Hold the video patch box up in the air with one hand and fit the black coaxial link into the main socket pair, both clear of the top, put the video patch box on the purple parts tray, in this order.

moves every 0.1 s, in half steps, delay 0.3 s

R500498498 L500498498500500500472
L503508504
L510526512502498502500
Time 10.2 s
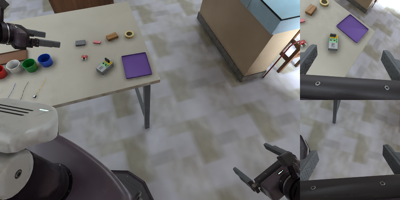C559 R583645288481576562579475555110e555601180 L411627391562561549573479435110e338613293

L518546523505498503500
R498500498 L524564532505498503500
L529576538507496505500
L534582541509496505500
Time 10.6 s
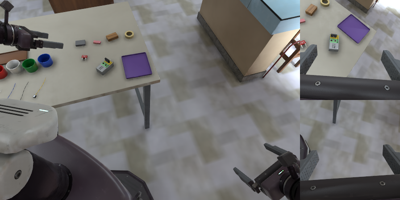C559 R583645288481576562579475555110e556601180 L413631393561561550574480435109e338613294

L534584543507496505500
L532586545507496505500
L532586545507496505500e509512559
L532586545509496505500
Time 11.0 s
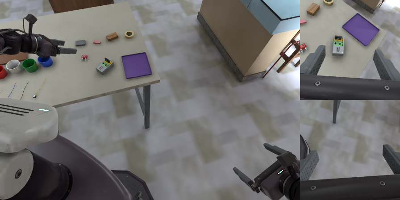C559 R583646288481576562579475555110e555601180 L420648402558561554575486436082e338612300

L534584545509496505500
L534586543507496507500
L532582541507496505500
L529578539507496505500
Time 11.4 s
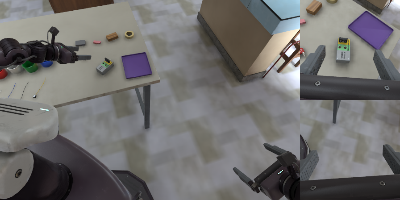C559 R583645288481576562579475555110e555601180 L429670413554560559578493437082e342614317

L526564534507496505500
L521548525
L511528514504498501500
hold
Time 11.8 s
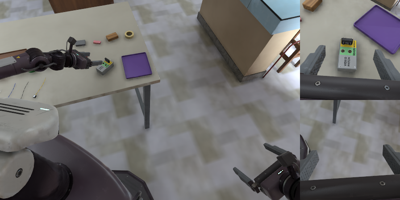C559 R583646288481576562579475555110e555601179 L435685421550560563579498439082e346618328

hold
L498498498
hold
L502504502
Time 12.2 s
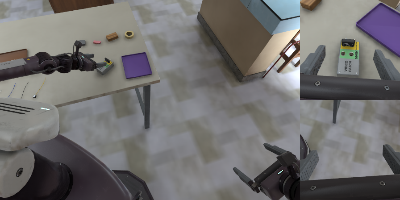C559 R583645288481576562579475555110e555601179 L437691424549559565580500440082e350620334

L507516507
L513532516
L518548523
L521558525498500500500
L518554521
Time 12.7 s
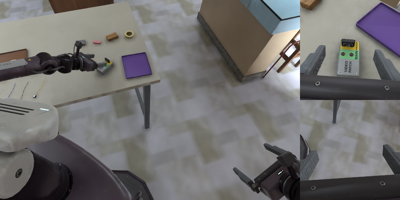C559 R583645288481576562579475555110e555601179 L438692425549559565580500440082e350621336

L515544516
L510532510
L505524507
L503512504
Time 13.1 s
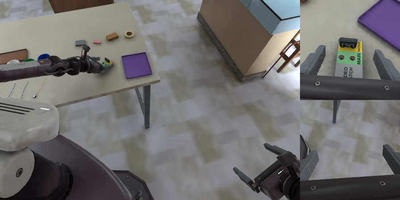C559 R583646288481576562579475555110e555601179 L442704431549559564580500440082e357626343

hold
hold
hold
hold
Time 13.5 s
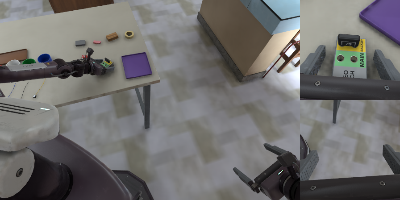C559 R583645288481576562579475555110e555601179 L444710433549559564580500440082e360629346

hold
L500496498
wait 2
L498498498500500500460
L498498498500500500460
L500498498502500500460
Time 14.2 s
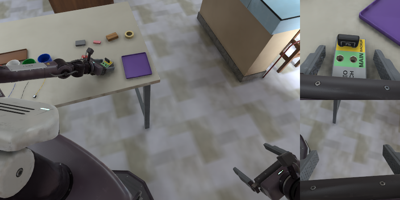C559 R583645288481576562579475555110e555601179 L444710433549559564580500440082e360629346

L500498498502500500460
L500500498500500500460
L500498498500500500460
L500498498500500500490
L498498498500500500490
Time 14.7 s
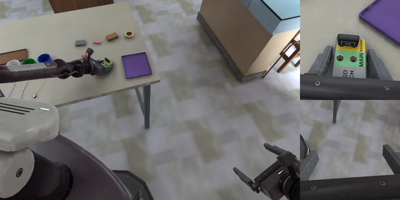C559 R583646288481576562579475555110e555601179 L444710433549559565580500440051e360629346

L498498498500500500490
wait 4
R486500513500498500460 L500480498
R470502528500496502460 L500456498
R453506545499496504460 L498432500
R441508555499494504500 L500418498500502500500
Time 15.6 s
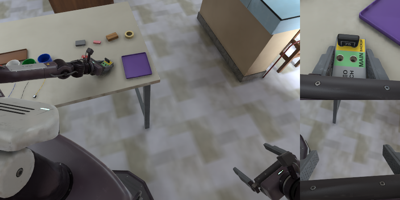C559 R582645288481576562579475555110e555601179 L444709433548559564580500440050e360629346

R432508565499492504460 L503416495500510500500
R429508569501492504460 L508424490500518500500
R427508572499492504470 L512450486498526502500
R427508572499492506500 L515476481499532504500
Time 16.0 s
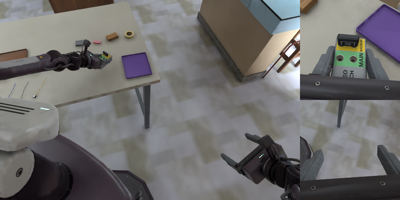C559 R571647299476576560578478559084e562604184 L444694432549559564579500439050e356625343

R427508572499492506500 L517490479500534502500
R427508572499492504500e547572618 L517490479500536502500
R427506570501494504500e533556618 L515488479498536502500
R425506570499492504500e522532612 L514488477498536502500
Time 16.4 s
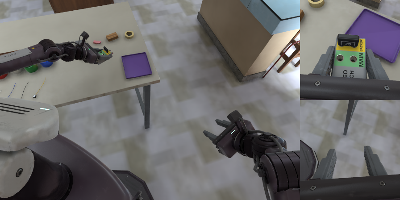C559 R553650318468575557574482565047e579620207 L448685429562561550562501421050e354622341

R425508570499492506500e514506603 L512490478501534504500
R427508570499492504500e507496596 L512490478501534504500
R429508569501492504500e499498596 L514490477499536504500e523496524
R429508569501492506500e491502599 L514490477499536504500
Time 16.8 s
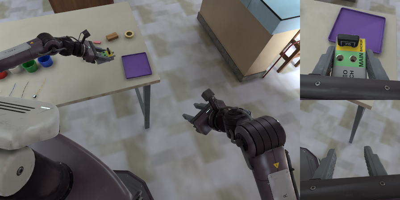C559 R539651332463575555571485569047e584628226 L450684425571562533541502409050e355622342

R429508569499492506500 L512488478500534502500
R429506569499492506500 L512490476498534502500
R429506569501494506500 L512488476499536504500
R429508569501494506500 L512490476501536504500
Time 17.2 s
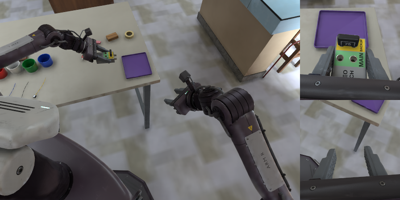C559 R523653349456574551567489573047e584627248 L453682421575564513515502401050e359622346

R429508569499492506500 L512488476501536504500
R431506569499492504500 L512490476499534504500
R431506569501492504500 L512488476498534502500
R429506567501492506500 L510490476498534502500
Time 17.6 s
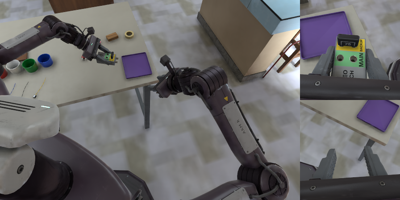C559 R505656367450572547563493578047e575629273 L456680415574566490485502401050e368621354

R429506567499494506500 L508490478501532504500e562468532
R431506569499494506500 L509490480501528504500e560466528
R431506569501492506500 L505490485500522502500e553470521
R431506569501492506500 L504494487500516502500e543476515
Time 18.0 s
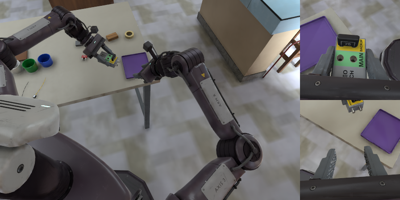C559 R491658381445571543558495581047e566627286 L458679411569567473463501407050e376618359

R436504564501494506500 L503494491500508502500
R445504555501494504500 L501496494
R459502542501496504500
R472500527501498504500
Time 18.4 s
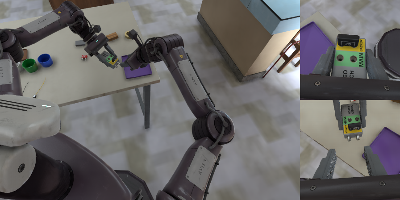C559 R475660397440569539553499585047e549624300 L459677409563569463449500414050e385612363

R488498512
hold
hold
R501498496
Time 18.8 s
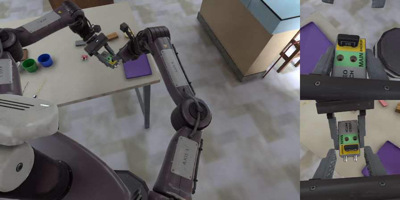C559 R466661406437568537551500586047e534620308 L459677409563569463449500414050e386611363

hold
hold
hold
hold
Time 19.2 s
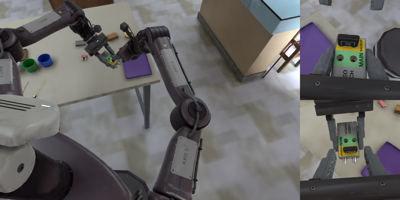C559 R467660406437568537551500586047e533619308 L459677409563569463449500414050e386611363

R501498492
R500496490 L503498493
hold
L501496494
hold
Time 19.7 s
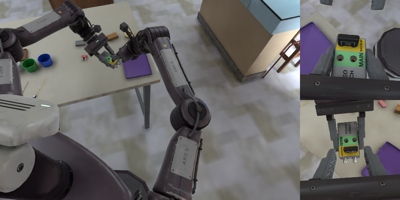C559 R466660406437568537551500586047e533620308 L459677409563569463449500414050e386611363

hold
R494514501
R487528504
R483534505500498500500
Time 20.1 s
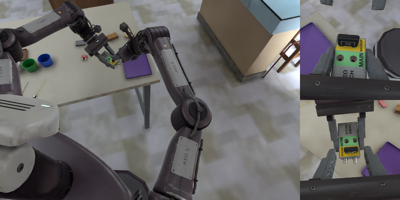C559 R466660406437568537551500586047e534620308 L459677409563569463449500414050e385611363

R485532507
R488526502
R492518499
R497508496
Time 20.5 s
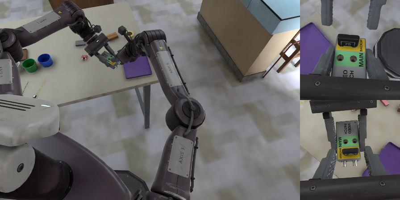C559 R463666408436568537550500586047e530621309 L459677409563569463449500414050e385611363

hold
hold
hold
R499498496500500500460
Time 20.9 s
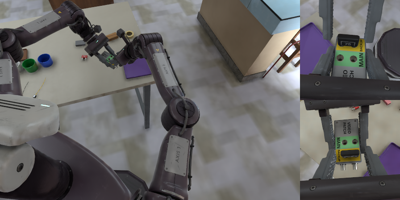C559 R462670409436568537550500587047e527623310 L459677409563569463449500414050e385611363

R499498496500500500460
R501498494500500500460
hold
R501498494500500500461
hold
